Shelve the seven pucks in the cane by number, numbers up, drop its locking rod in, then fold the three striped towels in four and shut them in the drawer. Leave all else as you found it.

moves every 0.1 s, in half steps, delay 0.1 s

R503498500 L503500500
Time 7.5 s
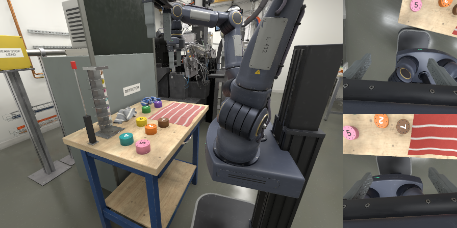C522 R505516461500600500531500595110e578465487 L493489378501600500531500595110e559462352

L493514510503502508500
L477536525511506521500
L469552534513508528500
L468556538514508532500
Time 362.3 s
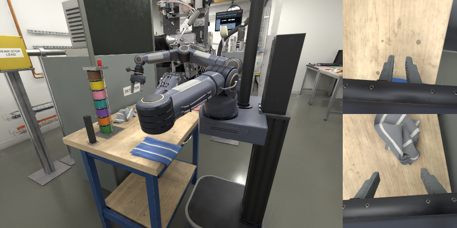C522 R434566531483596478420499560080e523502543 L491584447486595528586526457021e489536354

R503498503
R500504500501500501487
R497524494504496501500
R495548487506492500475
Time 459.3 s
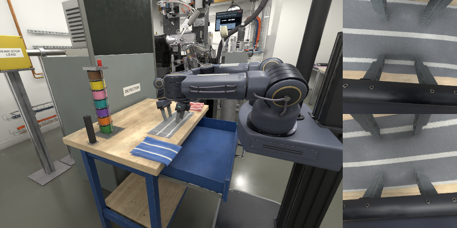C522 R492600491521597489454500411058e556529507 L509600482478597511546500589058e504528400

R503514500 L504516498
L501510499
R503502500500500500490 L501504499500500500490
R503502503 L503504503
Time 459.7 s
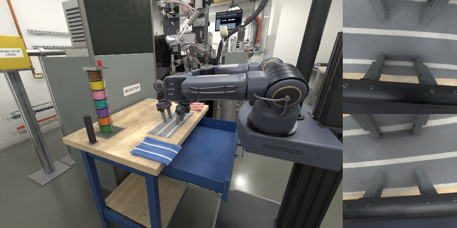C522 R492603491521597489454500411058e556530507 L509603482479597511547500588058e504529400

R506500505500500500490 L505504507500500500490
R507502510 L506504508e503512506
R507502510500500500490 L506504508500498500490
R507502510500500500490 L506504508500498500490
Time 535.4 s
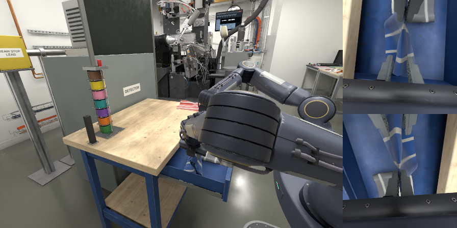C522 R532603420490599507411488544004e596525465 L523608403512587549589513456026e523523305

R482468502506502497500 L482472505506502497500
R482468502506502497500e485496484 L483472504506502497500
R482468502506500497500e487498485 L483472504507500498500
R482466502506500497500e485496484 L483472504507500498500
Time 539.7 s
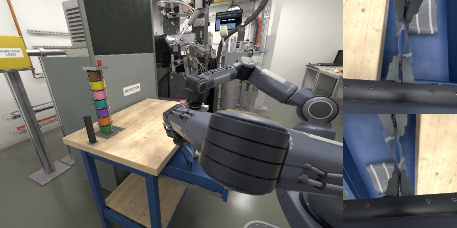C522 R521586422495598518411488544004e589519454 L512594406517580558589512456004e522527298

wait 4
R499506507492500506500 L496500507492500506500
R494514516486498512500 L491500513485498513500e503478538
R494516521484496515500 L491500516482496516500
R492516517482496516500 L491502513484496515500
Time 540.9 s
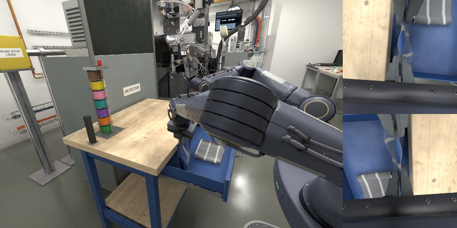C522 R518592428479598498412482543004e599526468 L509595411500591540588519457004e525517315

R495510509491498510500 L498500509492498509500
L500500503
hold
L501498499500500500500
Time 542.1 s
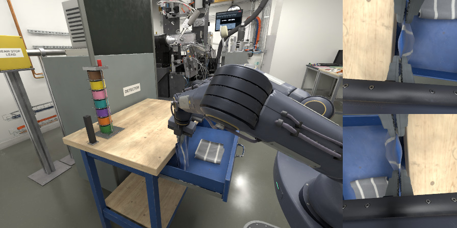C522 R516594430473596492412479543004e601529470 L508595412495593535588521457004e526516318

hold
hold
hold
hold
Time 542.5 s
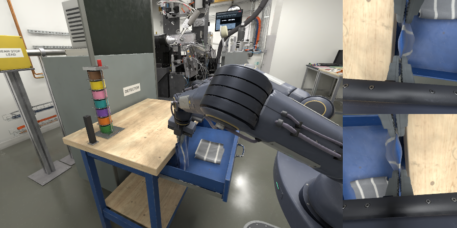C522 R516594430473596492412479543004e601529470 L508595412495593535588521457004e526516318

hold
hold
hold
hold
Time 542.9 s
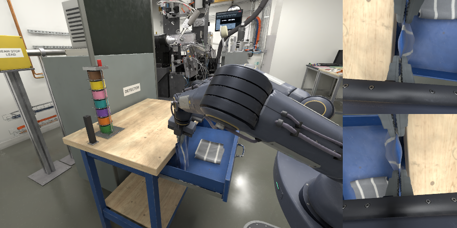C522 R516594430473596492412479543004e601529470 L508595412495593535588521457004e526516318

hold
hold
hold
R494498500499500504500 L494496500500500506500
R487498502498498509500 L487492499499498510500
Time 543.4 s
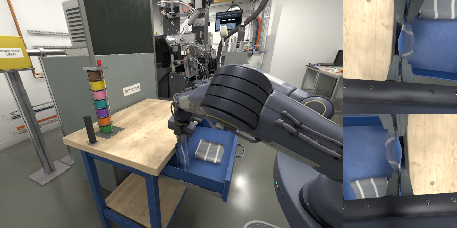C522 R516594430473596492412479543004e601529470 L508595412495593535588521457004e526516318

R485496502498498511500 L486492501498498511500
R486496501498498511500 L486492501498498511500
R492498500
hold
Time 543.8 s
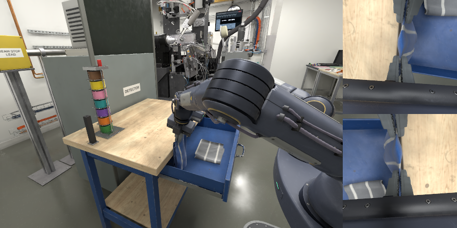C522 R513594430466594490413473542004e602530471 L504594413488593534586527457004e528514320

hold
hold
hold
hold
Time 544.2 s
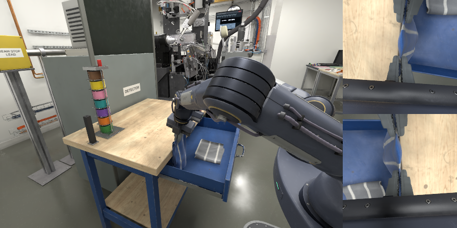C522 R513594430466593490414473542004e602530471 L504594413487593534586527457004e528514320

hold
hold
hold
hold
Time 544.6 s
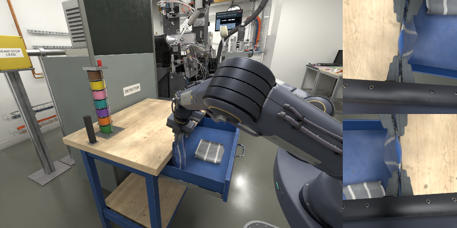C522 R513594430466593490414473542004e602530471 L504594413487593534586527457004e528514320

hold
hold
hold
hold
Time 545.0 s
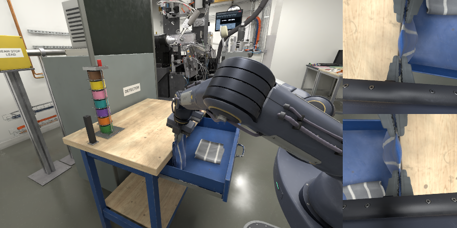C522 R513594430466593490414473542004e602530471 L504594413487593534586527457004e528514320

hold
hold
hold
hold
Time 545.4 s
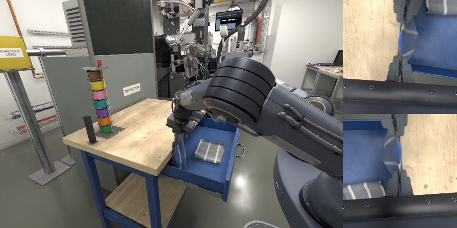C522 R513594430466593490414473542004e602530471 L504594413487593534586527457004e528514320

hold
hold
R508504494 L507504495
R517508491 L515510492
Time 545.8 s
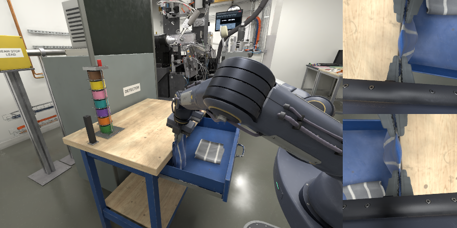C522 R513594430466593490414473542004e602530471 L504594413487593534586527457004e528514320

R521508489 L519510491
R522506488 L521506489499500501500
R524506489 L523506486
R526506489 L526506486
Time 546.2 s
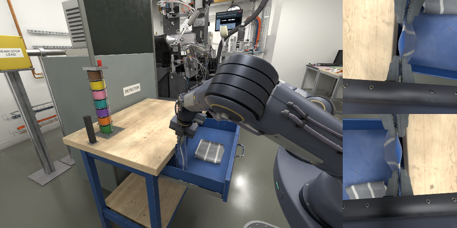C522 R517596428466593490414473542004e605528472 L508596410487593533586527457004e529512319

R526506486 L528506487
R526506486e510502507 L526506486
R525506488e509506508 L525506488
R526508486e509500505 L525506488
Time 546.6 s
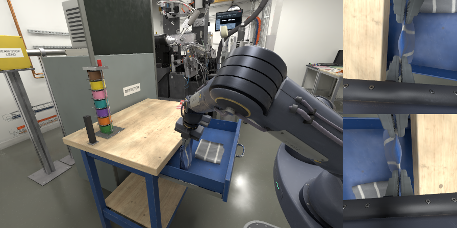C522 R522598425466593490414473542004e607528474 L514598408487593533586528457004e531509318

R526510486 L525508488
R525510488 L525512488
R525512488499500499500 L525514488
R525516488 L525516488500500497500e497504497
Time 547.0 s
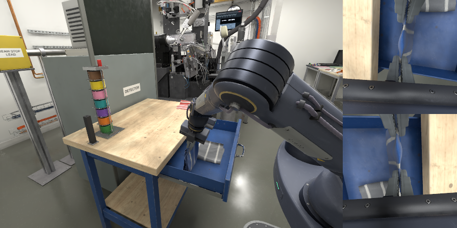C522 R528600423466593490414473542004e609527474 L519600405487593533586527457004e532507317

R522518488499500499500 L522518488e494508497
R521518489 L521518489
R514512494 L514510494
L506502497
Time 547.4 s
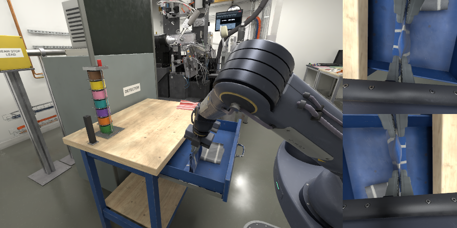C522 R532604421467594489413474543004e610527475 L523604403488594533587526457004e532508317

hold
hold
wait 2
R500498497
hold
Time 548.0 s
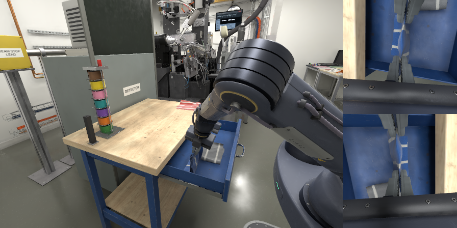C522 R532604421467594489413474543004e610527475 L523604403488594533587526457004e532508317

hold
hold
R510508495 L510508495
R518518489500500497500 L517518491499500499500
R521522489 L519522491
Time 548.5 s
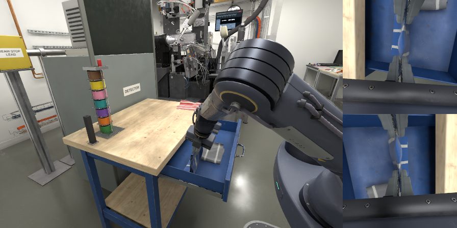C522 R533606420467594489413474543004e609528475 L525606402488594533587526457004e532508318

R519522491499500499500 L519522491
R519522491e500514506 L521522489
R519522491499500499500e497518506 L521524489499500499500
R519522491 L519524491
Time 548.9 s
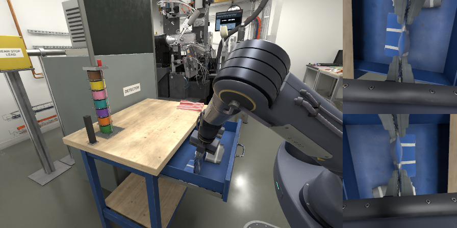C522 R537611418468594489413476543004e609530476 L529611400489594532587525457004e531508320

R519522491500500497500 L519522491500500497500
R521524489 L518522489
R518522489 L517522491
R519522491499500499500 L519522491499500499500
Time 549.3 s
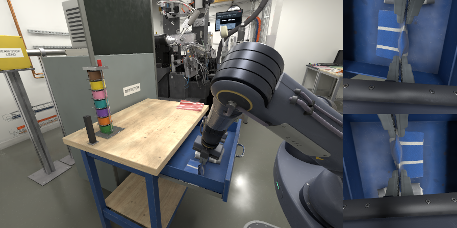C522 R541616416469594488413477543004e609531476 L532616399490594532587523457004e531509321

R519522491 L519522491
R519522491499500499500 L518524489
R519522491 L519524491500502500500e493514507
R519522491500500497500 L519522491499500499500e492516506
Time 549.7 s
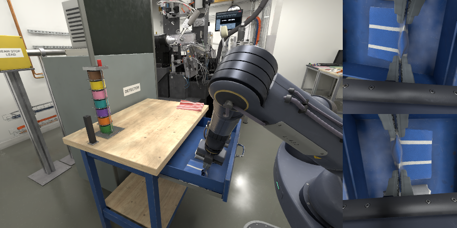C522 R544621414470595487412478543004e608534476 L536621397491595531588522457004e531510324

R517520491 L518520489e495510509
R511512494 L511512494e496504507
Le497502503
hold
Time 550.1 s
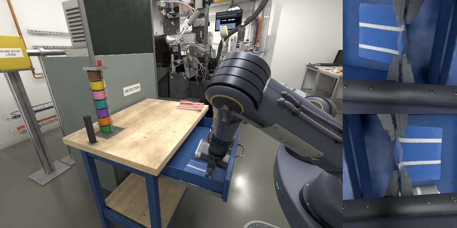C522 R548625413471595487412479543004e607536476 L539625395492595530588521457004e529512326

hold
hold
L501498499
hold
L500498497
R501500499
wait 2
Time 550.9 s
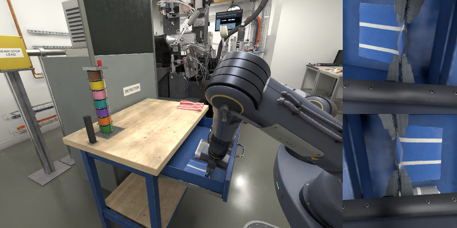C522 R548625413471595487412479543004e607536476 L539625395492595530588521457004e529512326

hold
R507500495497500497515 L507500495498500496514
R512500492495500493520 L514500494497500492520
R515500492497500492500 L515502492497500492500
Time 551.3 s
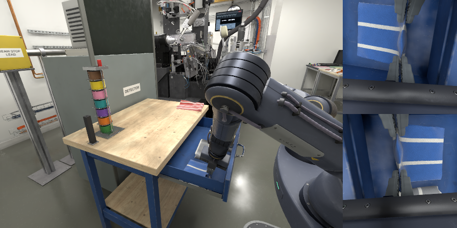C522 R549625412473595486412481543004e607536477 L540625394494595529588519457004e529512325

R515500492497500492500 L514502494497502492500
R515500492495500490500 L515500492495500490500
R514500491494500489500 L515500492495500490500
R514500491494500489500 L515500492495500490500
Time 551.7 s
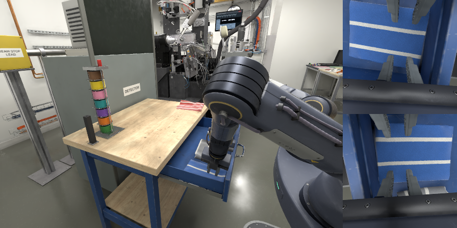C522 R552626411479596483411489544024e607536477 L543626393501596526589511456024e528514324

R514500494494500489500e500512503 L512500492494500489500
R514498494495500490500e502514504 L512498492494500489500
R514498494495500490500 L514498494495500490500
R508498494 L510500495498500493500
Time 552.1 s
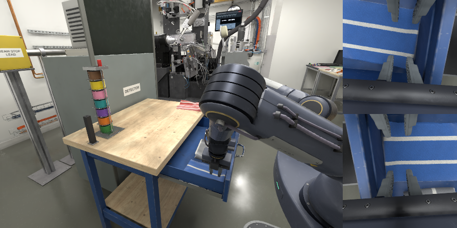C522 R554626409487597479410498544024e608538477 L545626392508597522590502456024e526517322

R503500497500500497500
R501500499
hold
hold
hold
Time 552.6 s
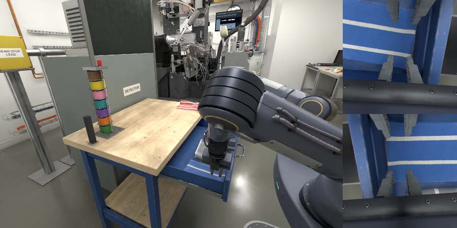C522 R555626409489597478410500544024e607539477 L546626391511597522590500456024e526518321

R496466502500500503500 L499464501502500504500
R492432506503500506500 L493432505503500506500
R488422510505500507500 L486422509502500507500
R481426515503500508496e524462498 L479426516503500508496
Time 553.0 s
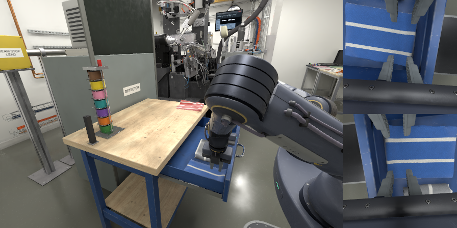C522 R553614410486597480410496544024e611531476 L544615393507597523590504456024e529511317

R470432527505500513500e527470500 L471430528508500512500
R463438537509500517493e528468499 L465438538509500517493
R458442546511500521500e528472499 L458444546509500519500
R457448547509500519496e524480500 L457448547509500519494
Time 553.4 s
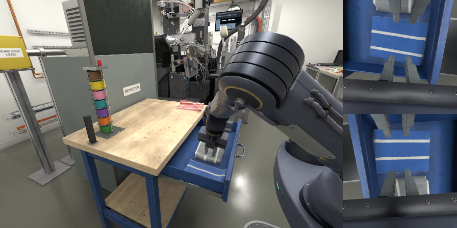C522 R547602417477596485411486544017e615525476 L538602399498596528589515456017e533506316

R453450549509500519500e521482501 L454448547509500519500
R454450547509500519497e520484499 L454450547509500519496
R455450549509500519500e518486498 L455448549511500521500
R459452544511500518500e513490498 L459452544509500519500
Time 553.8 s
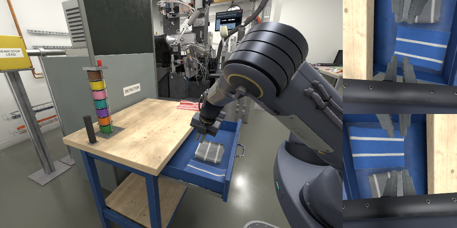C522 R536591428463592491415470542010e621521476 L527591410484593534585530458009e536502319

R476470527506500511500 L476470527506500511500
L493488507
hold
hold
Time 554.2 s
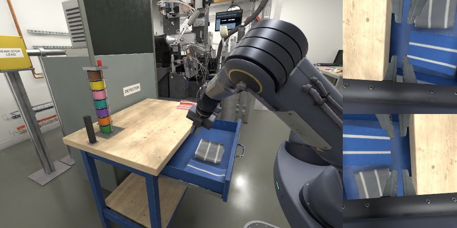C522 R532586433457590494417463541010e623519476 L523586415478590538583537459009e537501321

R501498499
hold
B500498500
B500493500
B500484500
L501500501 B500475500
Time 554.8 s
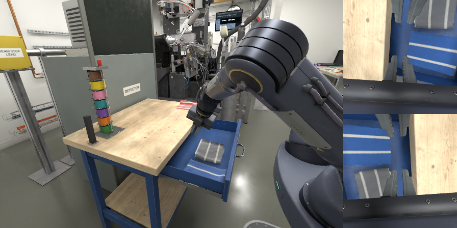C522 R532586434457590494417463541010e624519479 L524586416478590538583537459009e539501324

B500468500
B500461500
B500453501
B500446501
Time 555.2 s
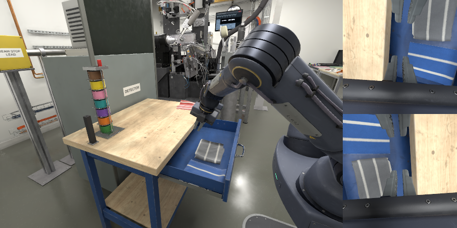C522 R538586445457590494417463541010e629519489 L529586428478590538583537459009e543501334

B500441500
B500438500
B500435500
B500431501
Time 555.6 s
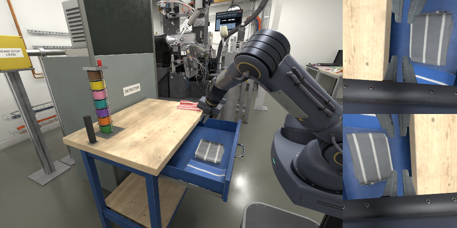C522 R549586468457590494417463541010e640519512 L541586450478590538583537459009e555501356

B500430500
L501498499 B500428500
B500429500
B501431501
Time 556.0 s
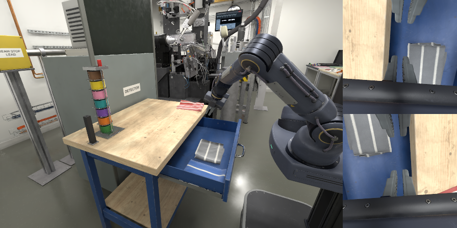C522 R563586495457590494417463541010e654519539 L554586477478590538583537459009e568501383

B501435500
B500438500
B500444500
B500448501
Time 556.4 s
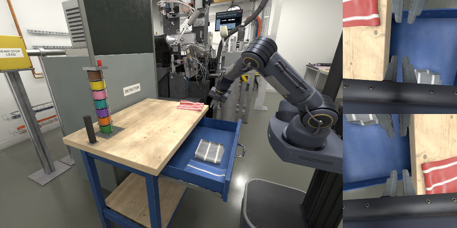C522 R575586521457590494417463541010e666519565 L566586504478590538583537459009e581501409

B500455500
B500462500
B500468500
B500477500
